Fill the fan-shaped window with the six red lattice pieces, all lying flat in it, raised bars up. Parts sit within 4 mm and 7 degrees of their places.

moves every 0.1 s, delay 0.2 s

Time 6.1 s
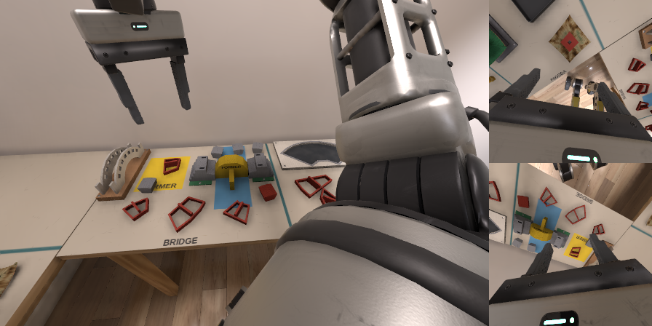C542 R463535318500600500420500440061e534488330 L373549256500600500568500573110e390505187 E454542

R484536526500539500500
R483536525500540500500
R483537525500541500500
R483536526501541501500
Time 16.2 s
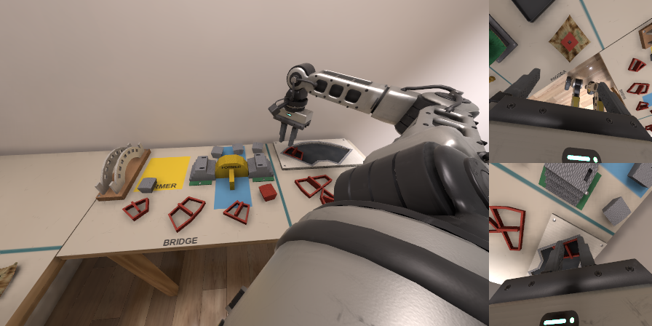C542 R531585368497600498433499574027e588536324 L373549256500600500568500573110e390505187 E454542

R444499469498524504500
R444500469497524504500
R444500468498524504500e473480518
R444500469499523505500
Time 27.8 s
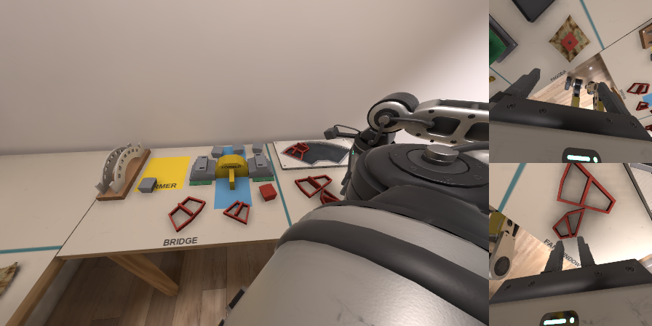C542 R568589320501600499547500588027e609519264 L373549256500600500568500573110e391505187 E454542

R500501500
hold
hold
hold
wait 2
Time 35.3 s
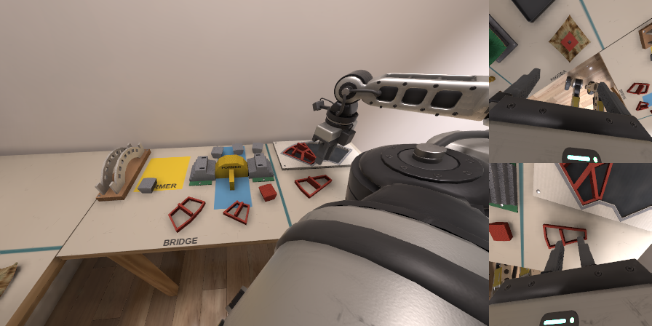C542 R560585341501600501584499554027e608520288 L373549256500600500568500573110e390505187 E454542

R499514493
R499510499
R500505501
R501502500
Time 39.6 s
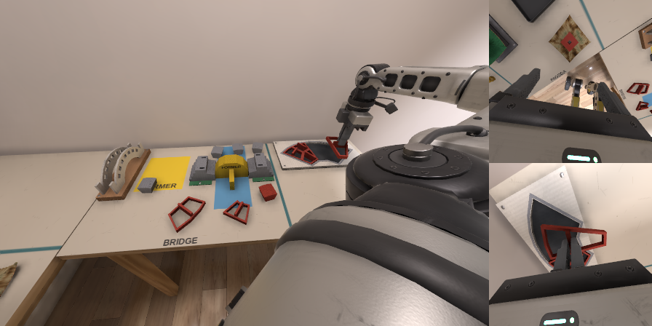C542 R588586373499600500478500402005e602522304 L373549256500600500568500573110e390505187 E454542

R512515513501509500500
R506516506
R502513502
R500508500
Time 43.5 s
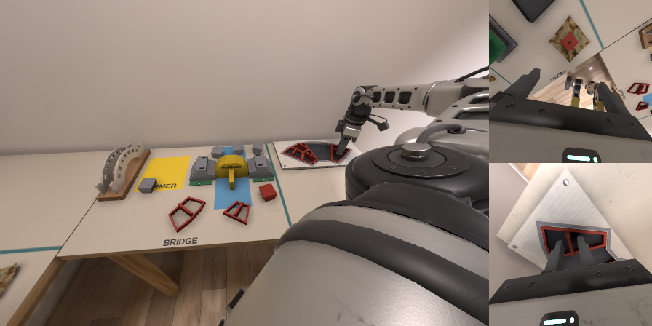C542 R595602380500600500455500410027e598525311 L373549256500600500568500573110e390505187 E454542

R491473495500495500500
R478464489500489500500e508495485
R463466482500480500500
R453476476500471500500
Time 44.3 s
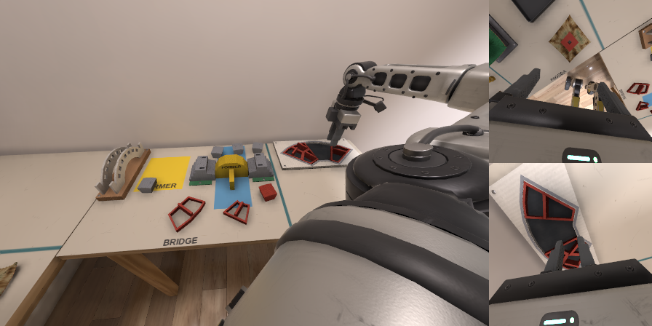C542 R571584368500600500504500400027e602520303 L373548256500600500568500573110e390505187 E454542

R443500472499460501500
R444500471499461500500
R444501471499462500500
R444500472500462501500
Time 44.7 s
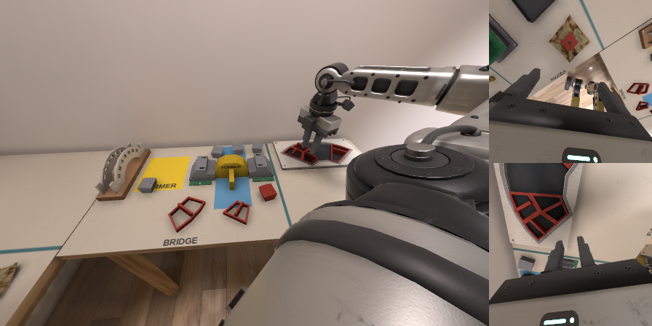C542 R547584355501600500560500420027e599523309 L373549256500600500568500573110e390505187 E454542

R444500473500461501500
R444500472500461500500
R444500472499462500500
R445500472499462500500
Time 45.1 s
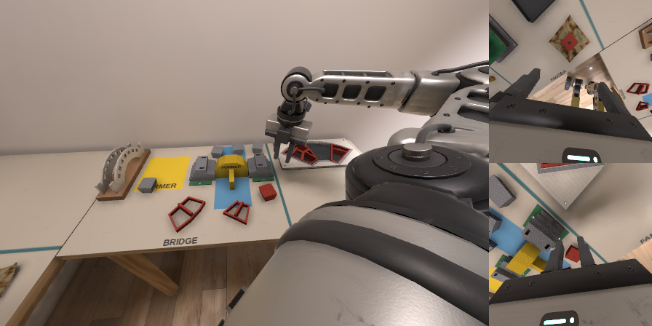C542 R522584343500600501594500467027e589529323 L373549256500600500568500573110e390505187 E454542

R445500472500462501500e448519535
R444499472500461501500
R444499472500461501500
R444500472500462500500
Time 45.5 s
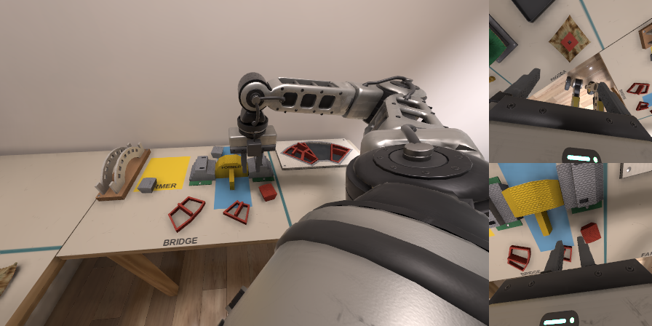C542 R498583330500600501597500525027e566538338 L373549256500600500568500573110e390505187 E454542

R445500473500465500500
R445500472499470500500
R452503475499478501500
R463509481500487501500
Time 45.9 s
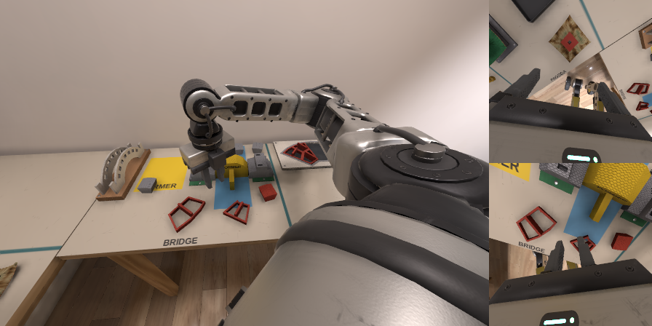C542 R474583318500600500569500572027e536544344 L373549256500600500568500573110e391505187 E454542

R478514489500494501500
R491515495
R498512499
R500507500
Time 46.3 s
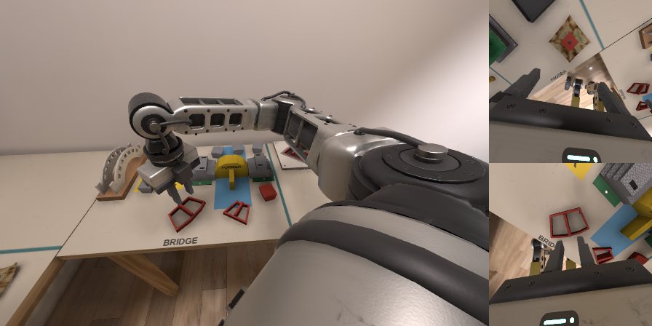C542 R460588311500600500555500583027e524547342 L373549256500600500568500573110e391505187 E454542

hold
hold
hold
R497510503
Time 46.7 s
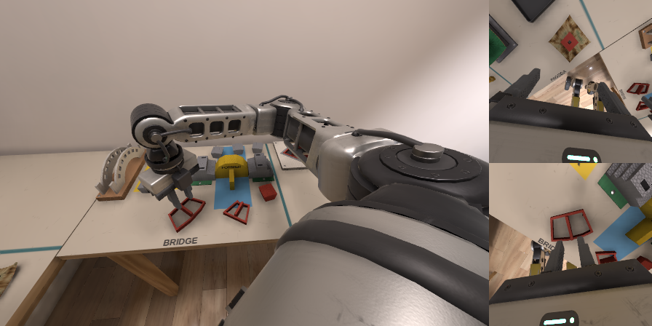C542 R460590311499600500556500583027e524548342 L373549256500600500568500573110e390505187 E454542

R493520506500500499500e498504499
R494526505
R496526503
R499519501
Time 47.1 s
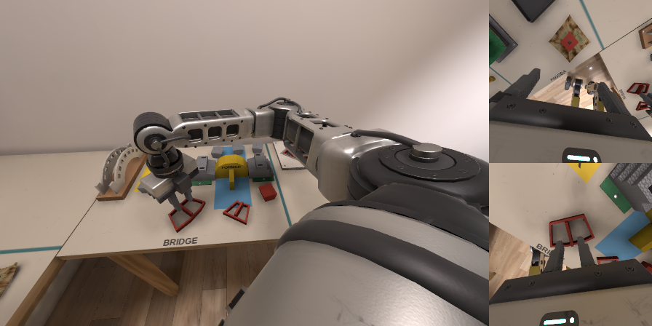C542 R458597313500600500556500583027e524549342 L373549256500600500568500573110e391505187 E454542

R500509500
hold
hold
hold
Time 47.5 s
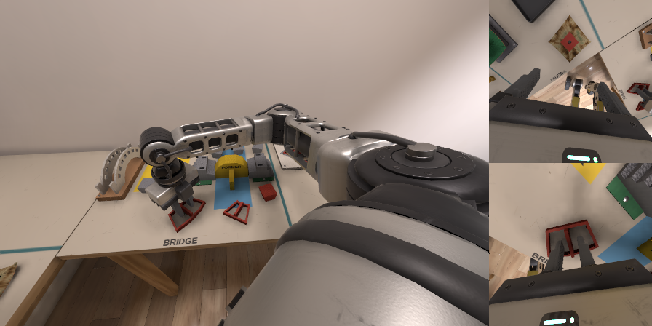C542 R458603313500600500556500583027e524552341 L373549256500600500568500573110e390505187 E454542

R500500500500500500473
hold
hold
hold
R500494500
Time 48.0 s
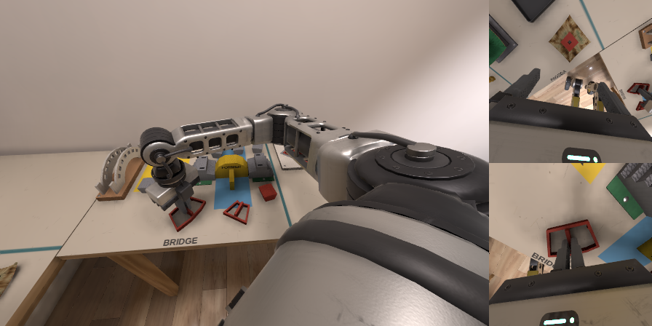C542 R458603313500600500556500583005e524552341 L373549256500600500568500573110e390505187 E454542

R500483500
R501468501500498500500
R502452502500495500500
R513448508500490500500e510469507
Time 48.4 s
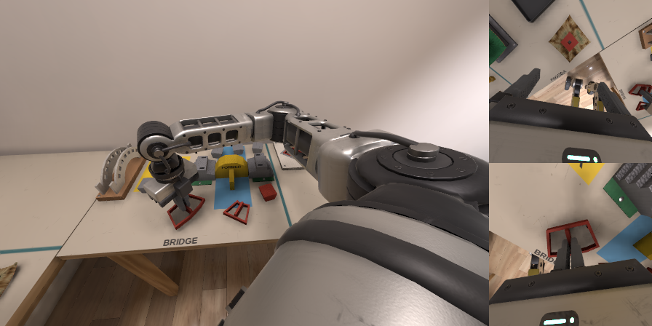C542 R458595313500600500555500584005e524549342 L373549256500600500568500573110e391505187 E454542

R529456518500484500500e531468508
R543473527500478500500e549479505
R550489532500475499500
R553499533500473499500
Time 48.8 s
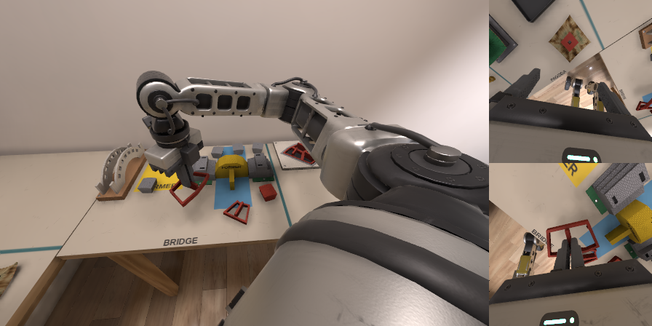C542 R469577320499600500534500594005e536537345 L373549256500600500568500573110e390505187 E454542

R554503533500472499500
R554503534500472500500
R554503534500473500500
R554502534500473500500
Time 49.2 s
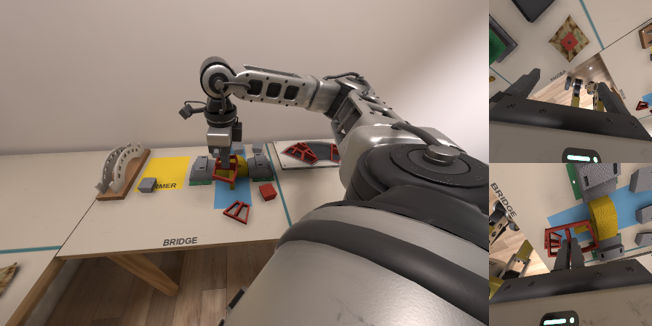C542 R492577335500600500494500600005e563535340 L373548256500600500568500573110e390505187 E454542

R554502534500472500500
R554502534501472499500
R554502534501472499500
R554502534500472500500
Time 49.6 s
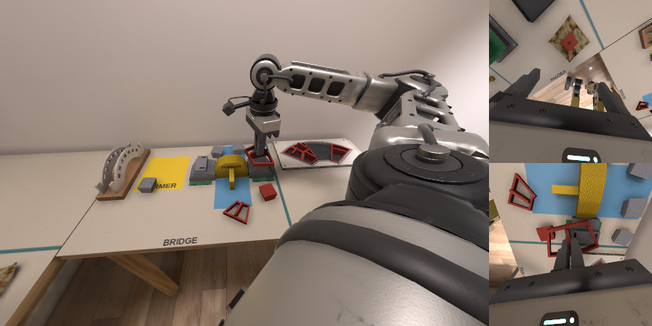C542 R516578350500600500455500589005e584531327 L373548256500600500568500573110e390505187 E454542

R554502534500472500500
R554503534501472499500
R554503534501472499500
R554502534500472500500
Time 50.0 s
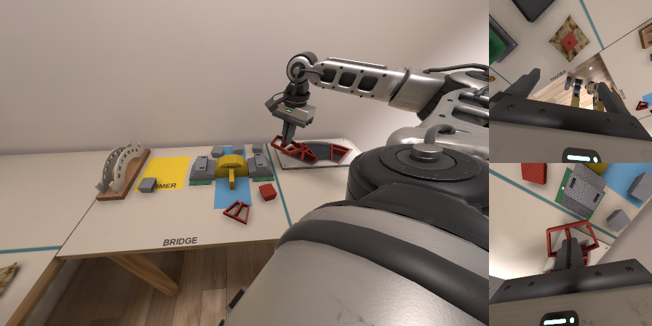C542 R540579365500600500423500563005e594527317 L373548256500600500568500573110e390505187 E454542

R554502534500472500500e503503497
R553503534501473499500
R552506534501475499500
R545515529500481499500
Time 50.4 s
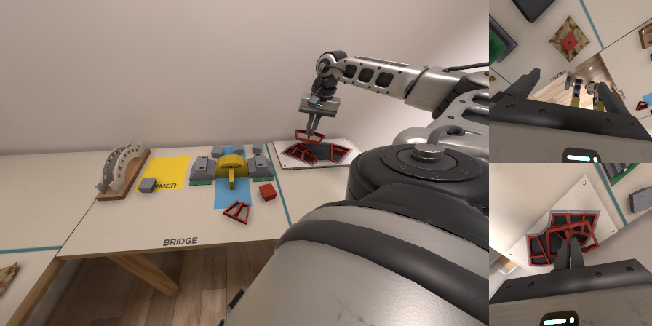C542 R564580380499600500404499528005e595527315 L373549256500600500568500573110e390505187 E454542

R531527521500488500500
R516531512500493500500
R506526505
R500517501501499499500
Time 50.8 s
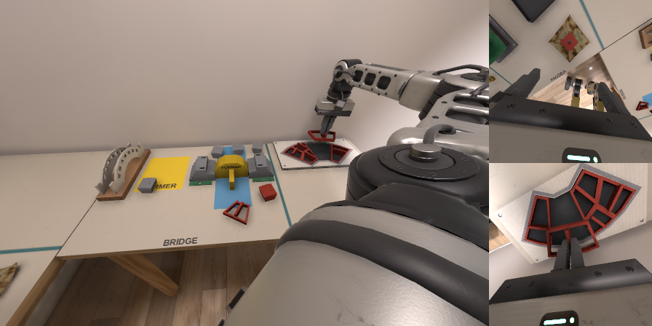C542 R578590389499600499400499508005e592528319 L373549256500600500568500573110e390505187 E454542

R499508500
R499503500
hold
hold
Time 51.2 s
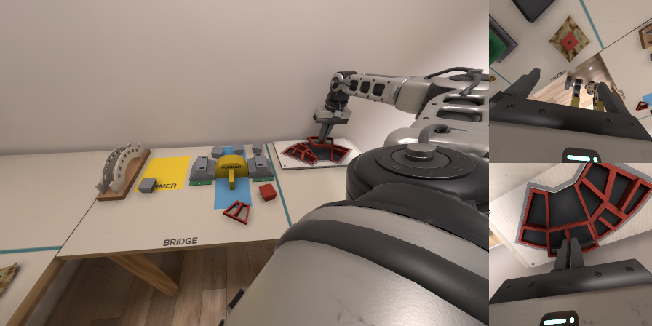C542 R579594390500600500400500507005e592529320 L373549256500600500568500573110e390505187 E454542

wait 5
R500502500
R499505500
R499507499
R500507500
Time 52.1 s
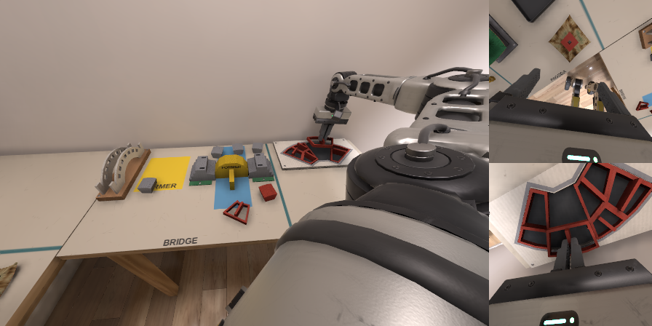C542 R578595390500600500400500507005e592529320 L373549256500600500568500573110e390505187 E454542

R500507500
R500507500
R500507500
R500506500
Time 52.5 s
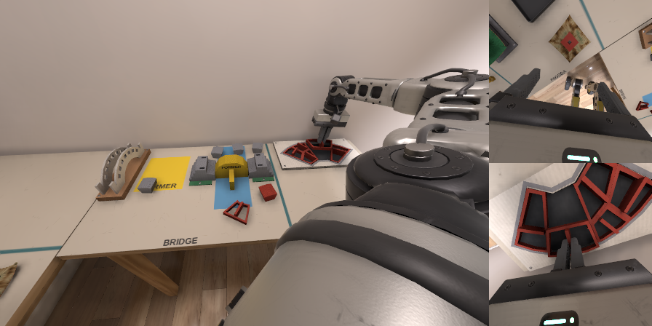C542 R578598390500600500400500507005e591529320 L373549256500600500568500573110e390505187 E454542

R500505500
R500504501
R500503501
R500502501
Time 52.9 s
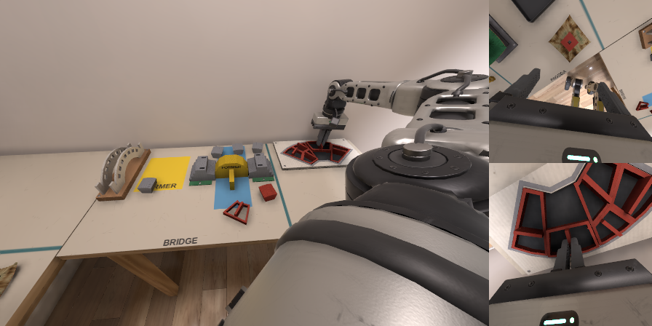C542 R578601390500600500400500507005e591529321 L373549256500600500568500573110e390505187 E454542

R500502501
hold
hold
hold
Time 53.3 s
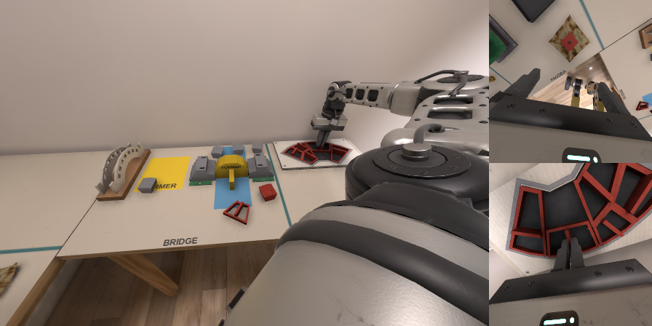C542 R578602390500600500400500507005e591530321 L373549256500600500568500573110e390505187 E454542

R501500500500500501522
hold
R500500500
hold
R499494499
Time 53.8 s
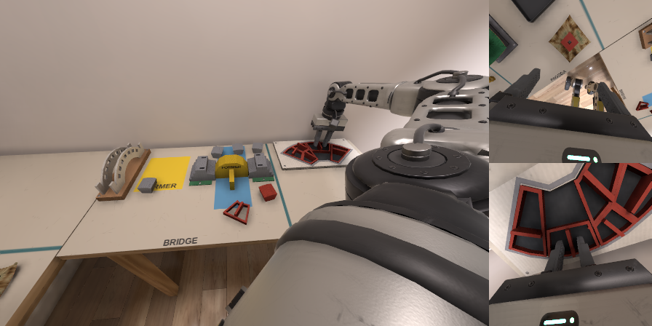C542 R578602390499600500400499507027e591530321 L373549256500600500568500573110e390505187 E454542

R499485499
R493474493500501500500
R481464483500502500500
R470465472500504500500e514496483
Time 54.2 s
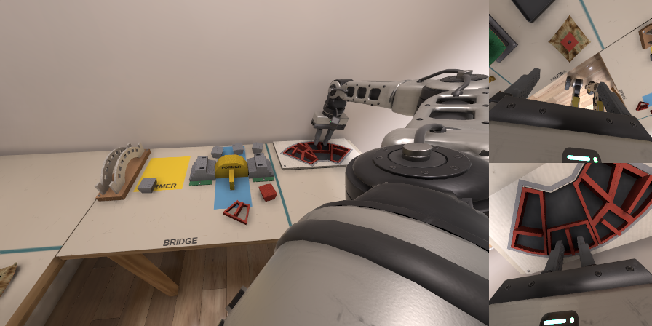C542 R578597390499600500400499507027e592528319 L373549256500600500568500573110e390505187 E454542

R461476465500505500500e512497484
R456487461499506500500
R454494458499507500500
R453498457499507500500
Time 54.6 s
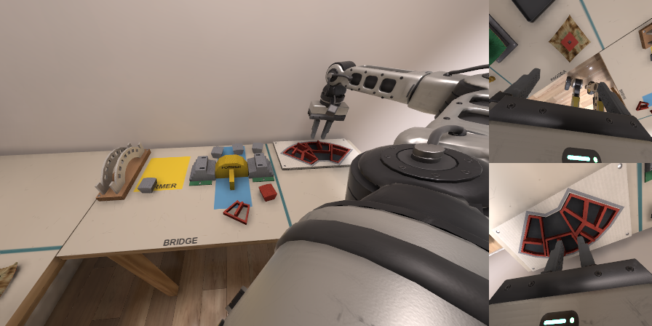C542 R564585377500600501401499513027e598526312 L373549256500600500568500573110e390505187 E454542

R453500457499507500500
R453501458499507501500
R453501458499507501500e494506510
R453500457499507501500
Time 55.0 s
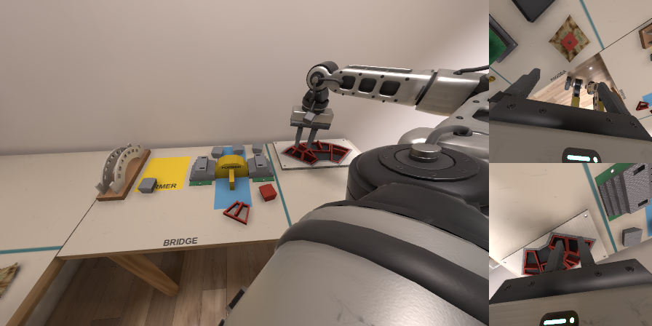C542 R544584359500600501403500524027e598525311 L373549256500600500568500573110e390505187 E454542

R453500458499507501500
R453500458499507500500
R453500457499507500500
R453500458500507500500
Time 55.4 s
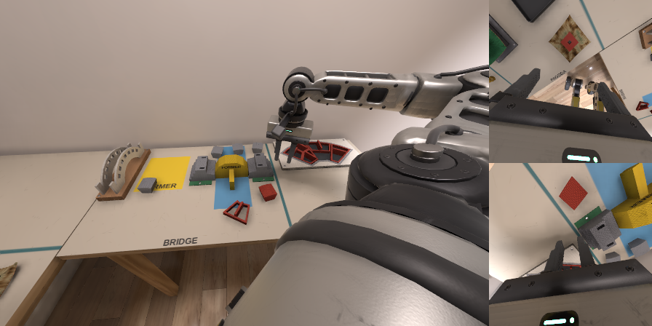C542 R524583340500600500406500534027e591528321 L373549256500600500568500573110e390505187 E454542

R454500459500506501500
R460503464499504501500
R470509472499503500500
R482514483e476508513
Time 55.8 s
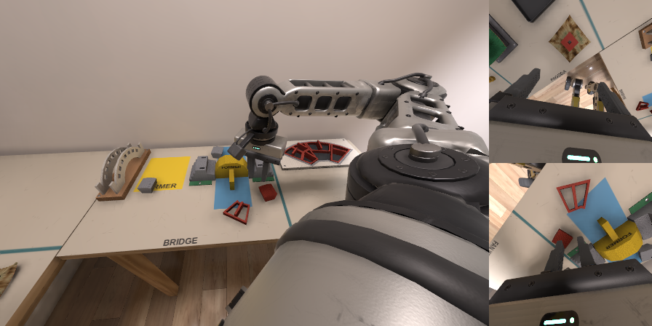C542 R504583322500600501409499542027e572536335 L373549256500600500568500573110e391505187 E454542

R492515493
R498511499500500501500
R500507500
hold
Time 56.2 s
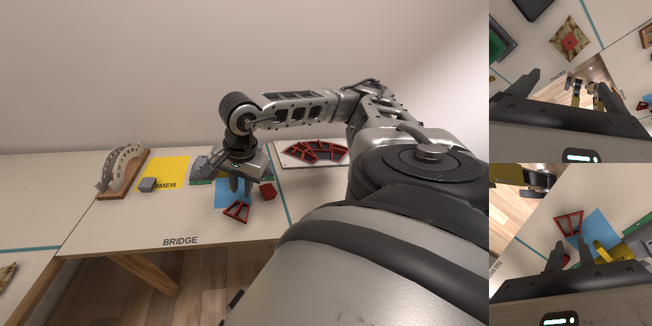C542 R497588316500600500410500544027e566538339 L373548256500600500568500573110e391505187 E454542

hold
hold
R498510496
R495521493
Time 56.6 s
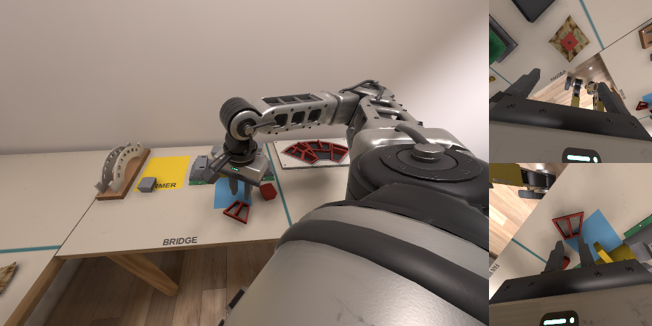C542 R497589316500600500410500544027e566538338 L373548256500600500568500573110e391505187 E454542

R495527494500499500500
R498526497
R499518499
R499509500
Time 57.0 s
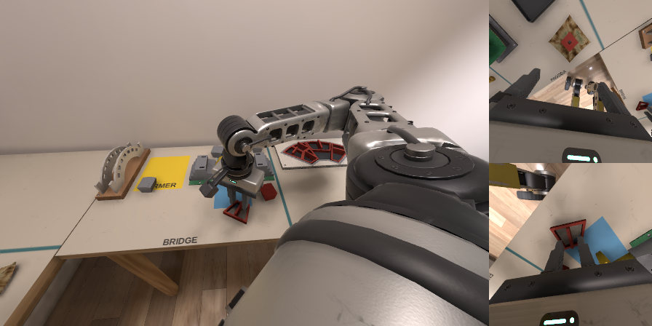C542 R496600314500600500410500543027e563542339 L373548256500600500568500573110e391505187 E454542

R500503500
hold
hold
R500500500500500500473
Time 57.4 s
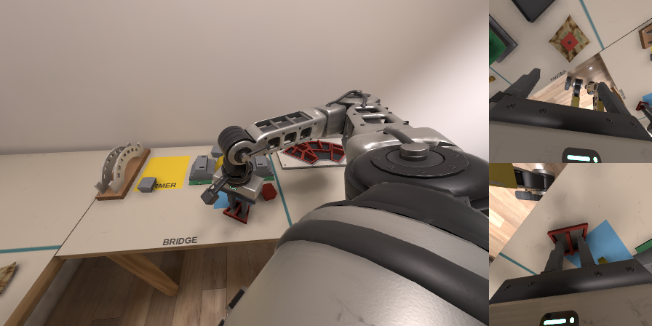C542 R495602314500600500410500543027e563543339 L373548256500600500568500573110e391505187 E454542

hold
hold
hold
R500494500
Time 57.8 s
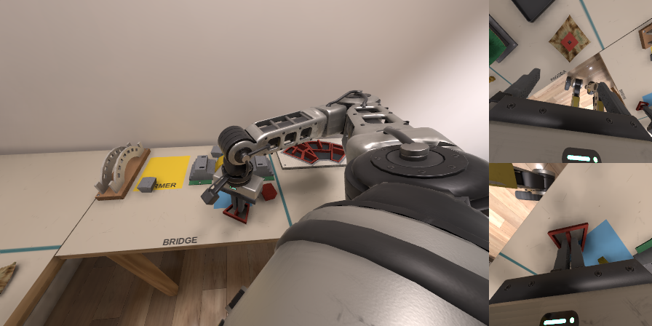C542 R495602314500600500410500543005e563543339 L373548256500600500568500573110e391505187 E454542

R501484500
R504471503500503500500
R508459507500507500500
R517456513500516500500
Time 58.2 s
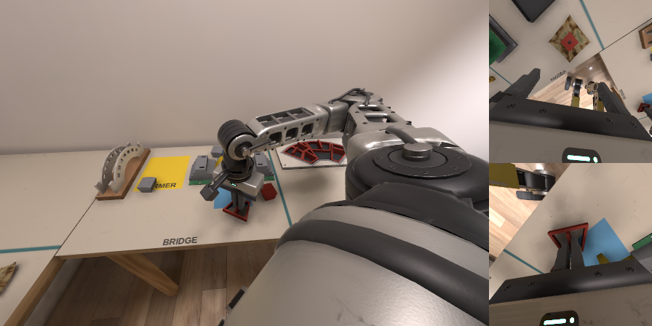C542 R496595314499600500410499545005e564541339 L373548256500600500568500573110e391505187 E454542

R527463520499527499500
R535474526499536499500
R540485530500542500500
R542494531500544500500
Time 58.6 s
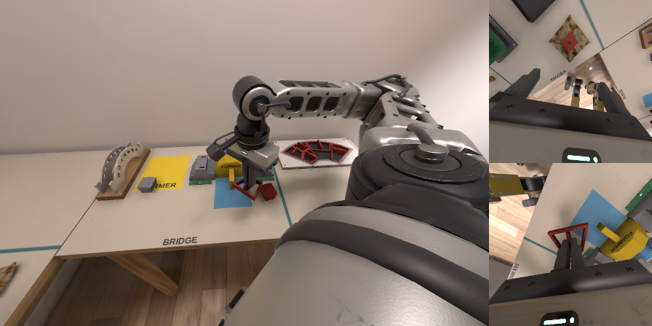C542 R507579322500600499433500574005e578533332 L373548256500600500568500573110e391505187 E454542

R543501531500545499500
R543505532500545499500
R542505533501545500500
R542505532501545500500
